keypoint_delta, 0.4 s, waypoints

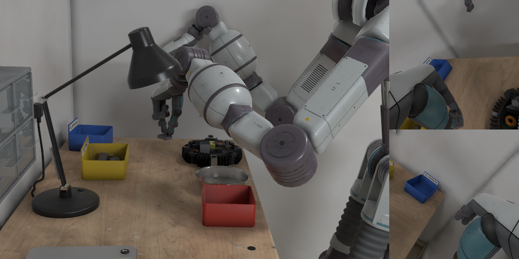R -65 359 1996, 0 100 0, -100 0 -1, 119, tips 21 -14 152, 30 130 154, 6 130 155. L -72 452 1655, 1 100 1, 75 0 -67, 0, tips 22 -45 153, 24 -74 155, 9 -56 79. Base. Camera 567, 1 27 96, 100 -3 0

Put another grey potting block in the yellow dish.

R500500500500500500500501500 L364504471504499507495500490t502487496i502513496m500500500 B500500500
